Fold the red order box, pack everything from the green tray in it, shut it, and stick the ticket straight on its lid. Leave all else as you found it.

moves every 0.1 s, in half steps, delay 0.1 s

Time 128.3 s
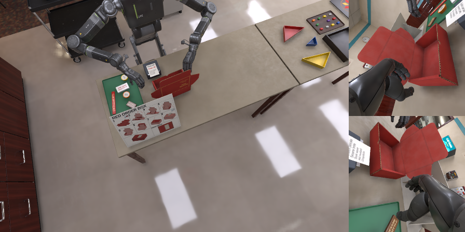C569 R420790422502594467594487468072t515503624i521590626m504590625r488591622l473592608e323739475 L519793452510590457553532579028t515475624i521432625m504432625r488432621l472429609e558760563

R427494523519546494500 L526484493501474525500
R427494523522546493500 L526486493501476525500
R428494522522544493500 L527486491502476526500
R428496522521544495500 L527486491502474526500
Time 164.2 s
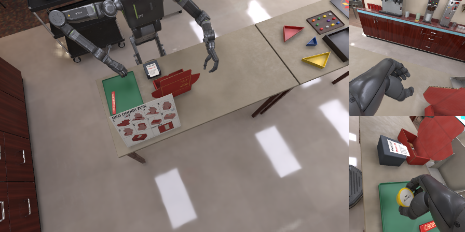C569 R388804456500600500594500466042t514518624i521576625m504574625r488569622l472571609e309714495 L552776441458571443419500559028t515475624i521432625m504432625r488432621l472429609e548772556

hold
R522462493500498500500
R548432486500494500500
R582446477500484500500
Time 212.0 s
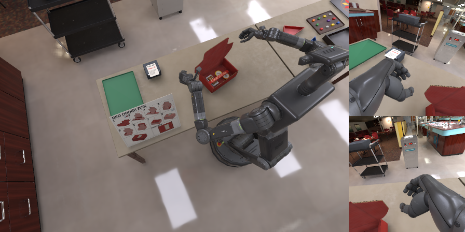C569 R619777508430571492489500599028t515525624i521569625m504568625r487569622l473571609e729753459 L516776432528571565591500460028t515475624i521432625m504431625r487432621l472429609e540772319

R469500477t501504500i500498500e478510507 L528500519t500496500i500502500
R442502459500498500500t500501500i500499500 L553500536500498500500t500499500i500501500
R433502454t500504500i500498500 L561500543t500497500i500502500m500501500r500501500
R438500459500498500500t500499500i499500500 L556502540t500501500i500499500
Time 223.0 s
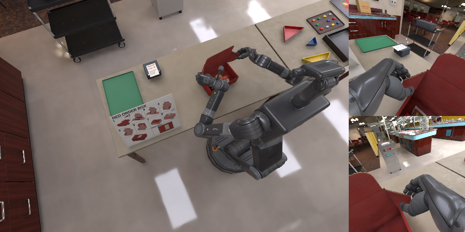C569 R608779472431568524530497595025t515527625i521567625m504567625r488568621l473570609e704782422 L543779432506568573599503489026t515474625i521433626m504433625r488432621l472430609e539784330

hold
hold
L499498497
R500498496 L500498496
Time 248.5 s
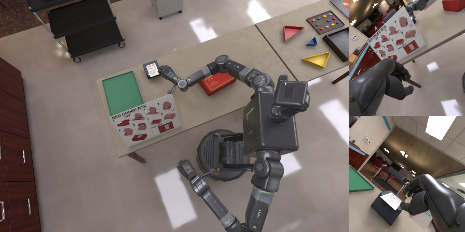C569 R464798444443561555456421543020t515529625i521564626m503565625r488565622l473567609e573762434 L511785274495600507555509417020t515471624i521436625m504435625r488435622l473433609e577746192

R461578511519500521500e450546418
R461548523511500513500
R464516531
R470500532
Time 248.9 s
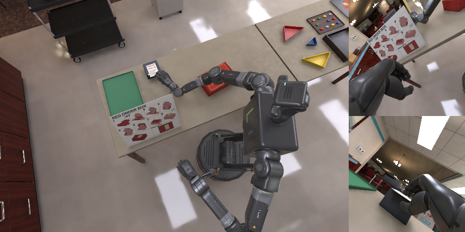C569 R455809449438550560464413535020t515529625i521564626m503565625r488565622l473567609e563768420 L511785274495600507555509417020t515471624i521436625m504435625r488435622l473433609e577746192

R481498524
R491496513
hold
hold
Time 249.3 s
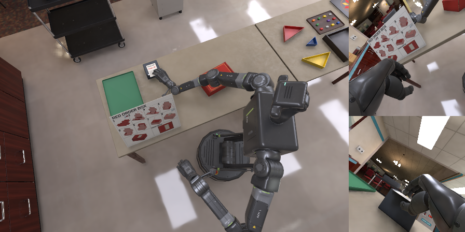C569 R452809452438550560464414535020t515529625i521564626m503565625r488565622l473567609e560767417 L511785274495600507555509417020t515471624i521436625m504435625r488435622l473433609e577746192

hold
hold
hold
R501498503
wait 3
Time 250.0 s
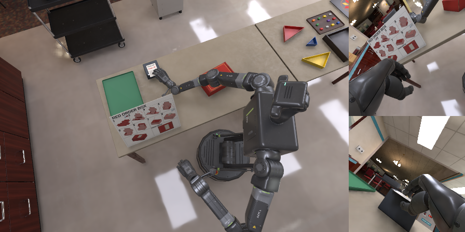C569 R452809452438550560464414535020t515529625i521564626m503565625r488565622l473567609e560767417 L511785274495600507555509417020t515471624i521436625m504435625r488435622l473433609e577746192

Rt500506500i500493500m501495500r500495500l500495500
hold
Rt500506500i500493500m500495500r500495500l500495500
Rt500506500i500493499m500495500r500495500l500495500
Rt500505500i500493500m500495500r500495500l500495500
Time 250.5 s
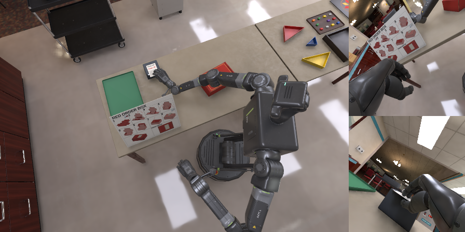C569 R452809452438550560464414535007t515536625i521557626m504559625r488559622l473561609e560767417 L511785274495600507555509417020t515471624i521436625m504435625r488435622l473433609e577746192

Rt500505500i500498500m500495500r500495500l500495500
Rt500506500i500499499m500495500r500495500l500495500
Rt500502499i500500498m500495499r500495500l500495500
Rt501507498i500492498m500499499r500492500l500493500
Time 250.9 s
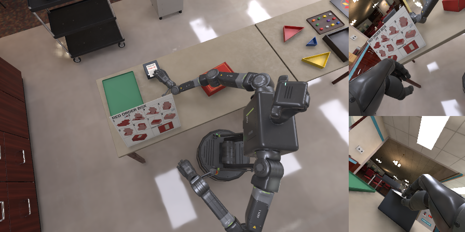C569 R452808452438550560464413535002t515538626i521555627m504555626r488553622l472555609e560767417 L511785274495600507555509417020t515471624i521436625m504435625r488435622l473433609e577746192

Rt501513495i499489496m500498498
Rt502518494i499486496m500497498r500497499
Rt502518493r501495498
R502500501i498489496
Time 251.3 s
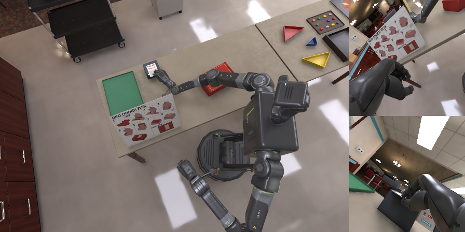C569 R452808452438550560464413535000t515540625i523553626m504554625r487551623l473549609e560767417 L511785273495600507555509417020t515471624i521436625m504435625r488435622l473433609e577746192

R504494497
R504484493t501515494r501495498
R505472491
R506458488t502514495i499486495
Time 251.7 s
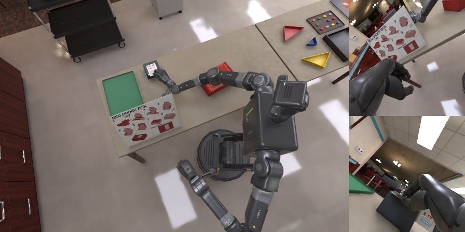C569 R452805452438550560464414535000t514542624i520553626m504553625r488548622l473549609e561766421 L511785274495600507555509417020t515471624i521436625m504435625r488435622l473433609e577746192

R508446488
R505436496t502512496i500489496m500496498
R500430500e510470537
R499426502e509466536
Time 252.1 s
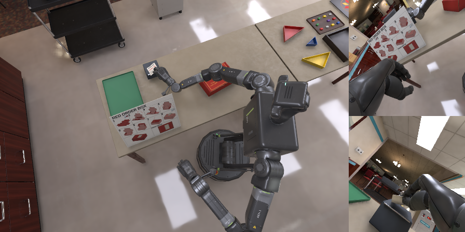C569 R453792450438550560464414535000t514541624i521550626m504555625r488546621l473549609e565762428 L511785274495600507555509417020t515471624i521436625m504435625r488435622l473433609e577746192

R502422501
R502426501t503514495i499492497m501496498
R503440499
R502456501
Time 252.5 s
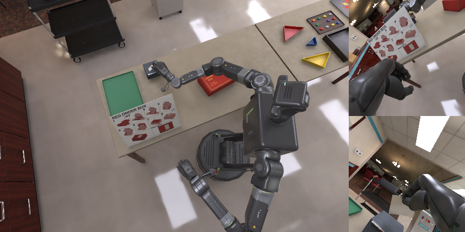C569 R453778450438550560464414535000t514541624i521550626m504555625r488546621l473549609e566756434 L511785274495600507555509417020t515471624i521436625m504435625r488435622l473433609e577746192

R502478501
hold
hold
hold
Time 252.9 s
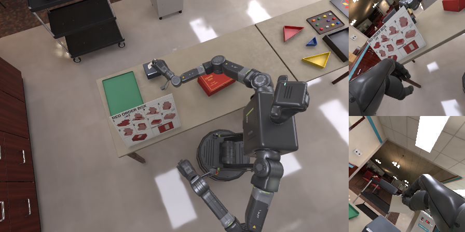C569 R453775450438550560464414535000t514541624i522550626m504555625r488546621l473549609e567755435 L511785274495600507555509417020t515471624i521436625m504435625r488435622l473433609e577746192

B499499495
B498497486
B496495475
B494493465
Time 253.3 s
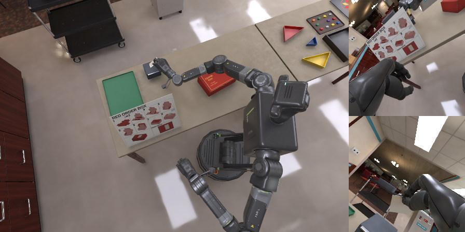C569 R459775457440550563465414536000t514541624i522550626m504555625r488546621l473549609e572755437 L510785279495600508552509415020t515471624i521436625m504435625r488435622l473433609e573746194

B492492457
R504498502 B490490448
B489488441
B489487435
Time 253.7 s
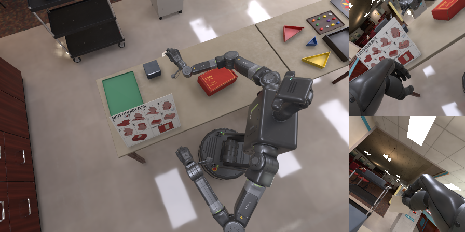C569 R487775483451550571471414541000t514541624i522550626m504555625r488546621l473549609e596755446 L510785299496600508538509408020t515471624i521436625m504435625r488435622l473433609e559746206

B488487430
B486486425
B485486422
B485485420
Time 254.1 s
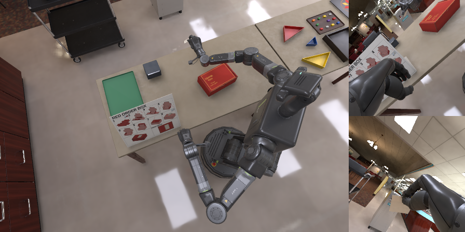C569 R533775512468550580481414547000t514541624i522550626m504555625r488546621l473549609e631755451 L514785327498600509516509402020t515471624i521436625m504435625r488435622l473433609e541746226

B486485421
B486485423
B487486426
B487487429
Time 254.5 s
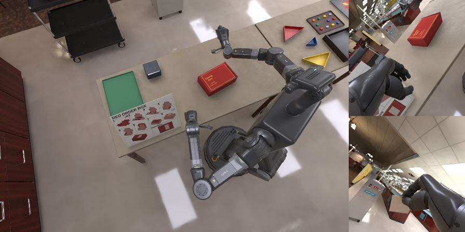C569 R588775530488550585493414550000t514541624i522550626m504555625r488546621l473549609e668755448 L525785356500600509493509401020t515471624i521436625m504435625r488435622l473433609e527746251

Rt504514494i499493497m500495497 B488488435
B489489442
B491490449
B493491456
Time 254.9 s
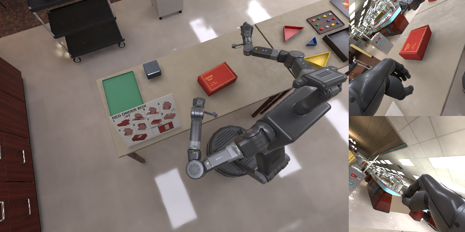C569 R632775535503550586502414550000t514541624i521550625m504554624r488546621l473549609e696755440 L539785375502600509475509404020t515471624i521436625m504435625r488435622l473433609e521746271

B494493466
B496496476
B498498486
hold
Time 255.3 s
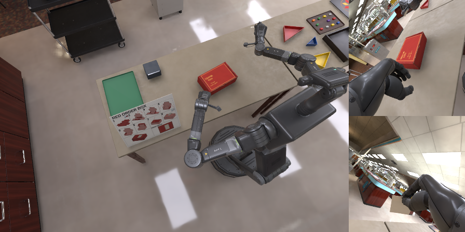C569 R652775535510550586506414550000t514541624i521550625m504554624r488546621l473549609e707755435 L546785383503600509467509406020t515471624i521436625m504435625r488435622l473433609e520746281

hold
hold
hold
hold
R484498465499490502500 L508500533499508502500t500497500i500503500m500503500r500503500l500503500
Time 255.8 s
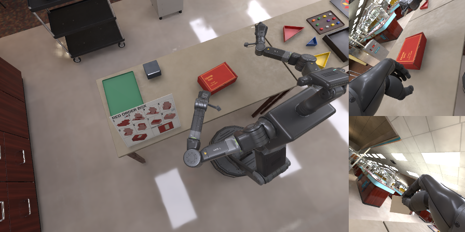C569 R651775535510550586506414550000t514541624i521550625m504554624r488546621l473549609e707755435 L545785383503600509467509406020t515471624i521436625m504435625r488435622l473433609e520746281

R466498431500478504500 L513504572499516502500t501496499i500502500m500501500
R455500409499472506500 L519504600496522503500t500499500r500502500l500502500
R449500402499468506500e544498484 L519504611496526503500t500497499i500502499m500501500r500501500l500501500
R444500395499466506500e540496487 L521504617496526503500t501491497i500505498m500502499
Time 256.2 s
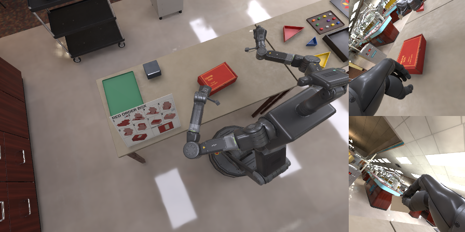C569 R643775520495551586501414551000t514541624i521550625m504554624r488546621l473549609e716756432 L548786399503600506456507411016t515468624i521438625m504437625r488438622l473435609e521759305

R445500393498466508500e534500486 L522506615498526504500t500501500i501500500m500499500
R446502391498466508500e527504487 L522506615498526504500t501495499i500502500m500501500
R445498393499466506500 L520504614498526504500t501491497i500505499m500502499
R443500392499464506500 L519504611498526504500t501485495i499508498m500504499
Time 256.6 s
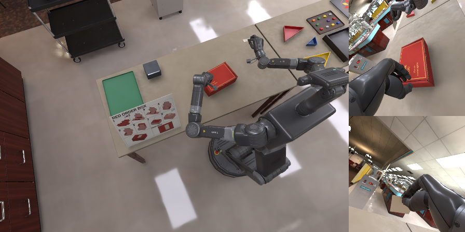C569 R630776498472551581493414551000t514541624i521550625m504554624r488546621l473549609e722756429 L552788424502600503439504421010t516464623i521441625m504438625r488438622l473436609e528760335

R442500394498464508500 L519504607498524504500t499506502i500497501m500500501
R444500395498466508500e504508493 L515504589498520504500
R442500394499466506500t505515495i499494498e496508495 L512502569501516503500
R438500394499466506500e488514496 L505500539
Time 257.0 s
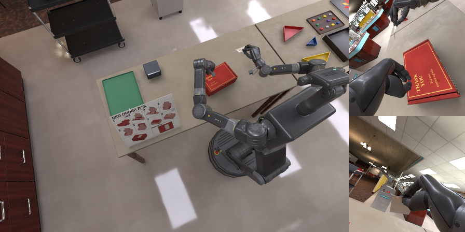C569 R617776475450550571485414549000t514541624i521550625m504554624r488546621l473549609e723759427 L556789445501600500426500433011t515465623i521440625m504439625r488438622l473436609e539753357

R433504398498464508500e481522497
R423506409498464508500e468526501
R412510421499466506500e453528503
R410514438500474504500e437530504 L498498499500500500500
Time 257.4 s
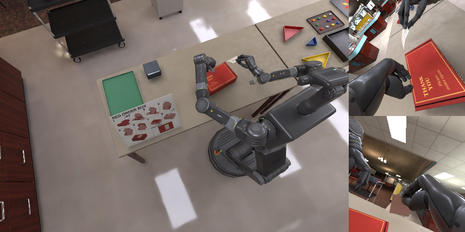C569 R602777454431547555477414545000t515542624i521551626m504554624r488546621l473549609e716764427 L556789448500600501425501434014t515468624i521439625m504438625r488438622l473436609e540753359

R413516451501484503500e429532502
R427514462499492502500e434530497
R445508472e446522495
R471504483500498500500
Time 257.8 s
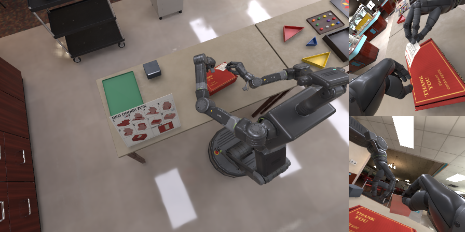C569 R584781445425546548474414543000t515542624i521551626m504554624r488546621l473549609e702770427 L556789449500600501425500434014t515468624i521439625m504438625r488438622l473436609e540752359

hold
hold
hold
hold
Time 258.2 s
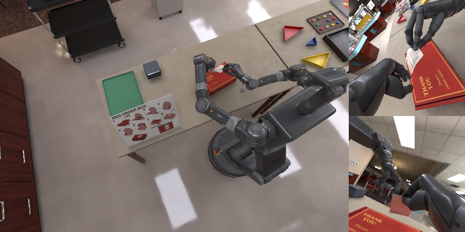C569 R582781443425546547474414543000t515542624i521551626m504554624r488546621l473549609e701771427 L556789448500600501425500434014t515468624i521439625m504438625r488438622l473436609e540752359

hold
hold
L504496497
hold
hold
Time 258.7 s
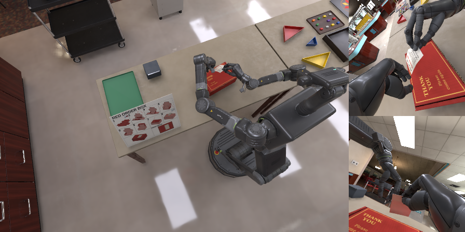C569 R582781443425546547474414543000t515542624i521551626m504554624r488546621l473549609e701771427 L556789448500600501425501434014t515468624i521439625m504438625r488438622l473436609e540752359

hold
R501506503496506507500
R502514505492512516500 L499498497
R500520504490514515500
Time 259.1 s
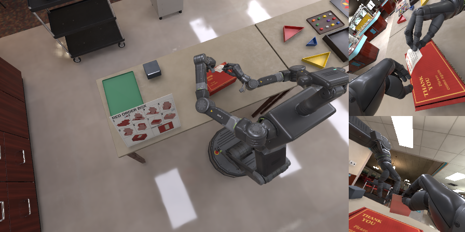C569 R582783444424543549480414546000t515542624i521551626m504554624r488546621l473549609e700773425 L556789448500600501425500434014t515468624i521439625m504438625r488438622l473436609e540752359

R499522502492510512500
R498520499496506507500
R501520498
R502522496
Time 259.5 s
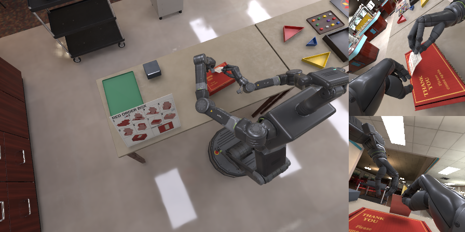C569 R582788445425541551488414550000t515542624i521551626m504554624r488546621l473549609e698777421 L556789448500600501425500434014t515468624i521439625m504438625r488438622l473436609e540752359

R503522495 L503498499
R505524491e497506496 L508502502
R507526486e500506496 L513506505
R511528483 L517508506
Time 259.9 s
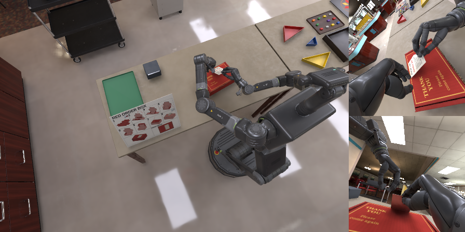C569 R582793443425541551488414550000t515542624i521551626m504554624r488546621l473549609e698779420 L557790449500600501425501434014t515468624i521439625m504438625r488438622l473436609e541753359

R512528481 L517508506
R512526481 L517508506
R509522482 L515506506
R507520486 L510504503
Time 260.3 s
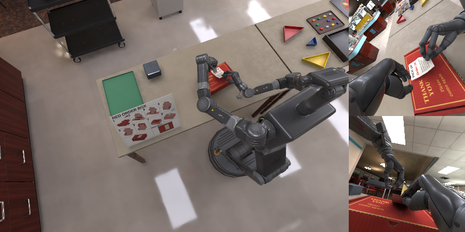C569 R585799440425541551488414550000t515542624i521551626m504554624r488546621l473549609e699781417 L561792451500600501425500434014t515468624i521439625m504438625r488438622l473436609e543754361

R505516491
hold
Rt503513495i499491497r500498499
hold
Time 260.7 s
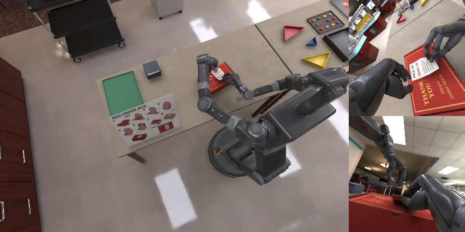C569 R585801438424541551488414550000t515542624i521551626m504554624r488547621l473549609e699782416 L561792451500600501425501434014t515468624i521439625m504438625r488438622l473436609e543754361

hold
hold
R504502502500498500500
R505502503500496500500
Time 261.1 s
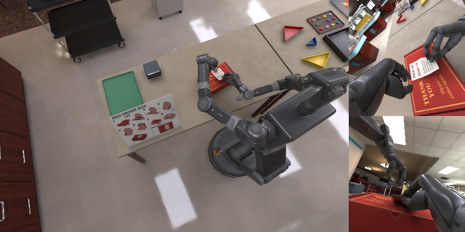C569 R585801439424541551487414550000t516542624i522551626m504554624r487547621l473549609e699782417 L561792451500600501425501434014t515468624i521439625m504438625r488438622l473436609e543754361

R506502505497494501500
R506502505498494499500t502513495r501497498
hold
hold
